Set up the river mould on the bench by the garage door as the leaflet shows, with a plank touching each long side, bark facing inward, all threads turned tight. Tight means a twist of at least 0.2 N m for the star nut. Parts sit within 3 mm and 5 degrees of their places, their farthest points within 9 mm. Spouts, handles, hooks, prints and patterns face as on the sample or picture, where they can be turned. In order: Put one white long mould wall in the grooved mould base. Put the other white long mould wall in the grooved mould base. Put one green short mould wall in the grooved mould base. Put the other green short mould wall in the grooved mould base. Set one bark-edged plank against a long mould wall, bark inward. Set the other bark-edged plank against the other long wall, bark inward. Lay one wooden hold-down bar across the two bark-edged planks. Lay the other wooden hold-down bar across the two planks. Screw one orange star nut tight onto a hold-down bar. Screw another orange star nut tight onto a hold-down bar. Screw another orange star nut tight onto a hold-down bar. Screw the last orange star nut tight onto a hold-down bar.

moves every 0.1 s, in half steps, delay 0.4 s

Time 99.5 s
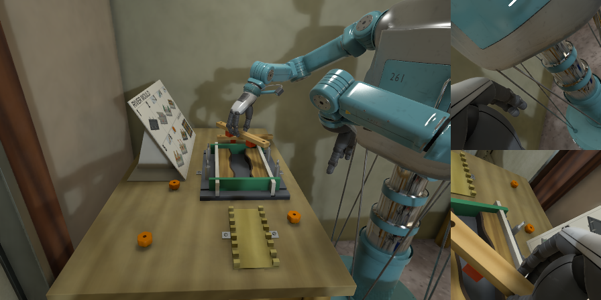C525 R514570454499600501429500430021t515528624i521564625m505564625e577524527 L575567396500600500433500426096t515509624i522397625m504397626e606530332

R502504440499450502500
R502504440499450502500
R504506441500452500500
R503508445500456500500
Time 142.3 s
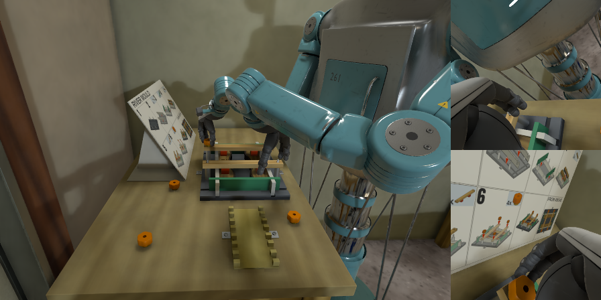C525 R485579456499600501455499590023t504526623i523563624m505566625e556559466 L532567393500600500433500426096t515509624i522397625m504397626e562530330

R505500504t499500500i499500500m500499500 L508510493500490500500t500488501i500513501m500511500
R505498504t499499500i499501500m500501500 L516524485500480500500t500488500i500513500m500511500
R506494502t500499500i499502500m500501500e504498491 L527538473500466500500t500490500i500510500m500511500
R506490502501498498500t501499500i499502500m500502500e504500491 L536552465500452500500t500491500i500510500m500512500
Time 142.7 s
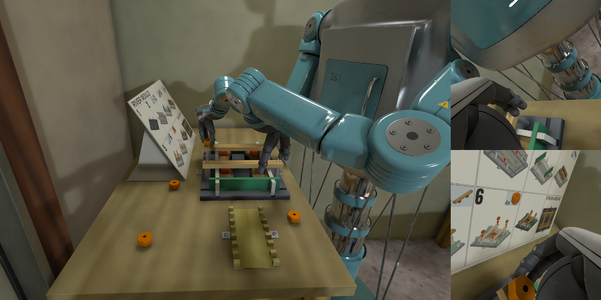C525 R485579456499600501456499590023t505526623i523563625m505566625e556559466 L532567393500600500434500425095t515508624i521399625m504398626e563531329

R503484500500492500500t500498500i499502500m500503500 L543560459500444500500t500489500i500511500m500512500
R500478500500482500500t504493501i499508500m500508500 L543562459500444500500t500490500i500509500m500512500
R500470500500470500500t507492501i499512500m500509500 L537556463500448500500t500492500m500505500
R500468500500460500500t508494501i499509500m499507500 L530546470500458500500t500498500m500504500
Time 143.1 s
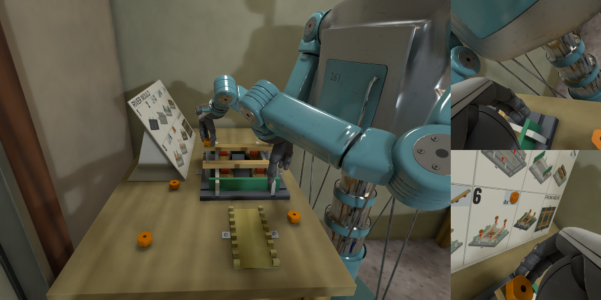C525 R485578457500600501456499590028t504524623i522567625m505568626e556558465 L537575388500600500453500412065t515494625i521415626m504412626e574535321

R500470500500452500500t506497501i500504500 L520532480500472500500t500498500i500501500
R500472500500448500500t504499500 L511518488500486500500t500498499i500504499m500503499
R499476502500452500500 L504506495500494500500t500499500i500501500m500501500
R499482502500462500500 Lt500499500
